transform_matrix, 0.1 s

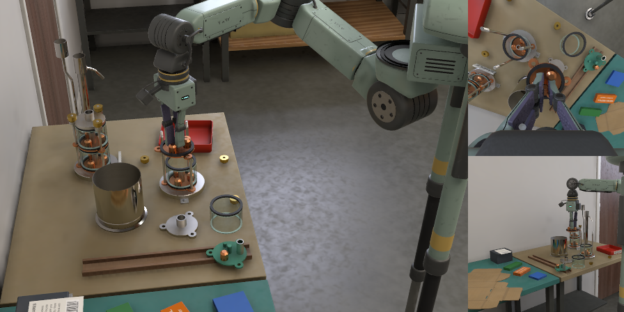R 690 118 212, 0 1 -100, -76 65 1, 7. Base. Camera 268 1300 1026, 20 -80 -57, -97 -24 0
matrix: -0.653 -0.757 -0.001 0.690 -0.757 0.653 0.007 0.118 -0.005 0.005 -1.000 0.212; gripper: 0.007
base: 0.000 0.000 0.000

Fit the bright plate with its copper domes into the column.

matrix: -0.633 -0.775 0.001 0.704 -0.775 0.633 -0.001 0.070 0.000 -0.001 -1.000 0.214; gripper: 0.000
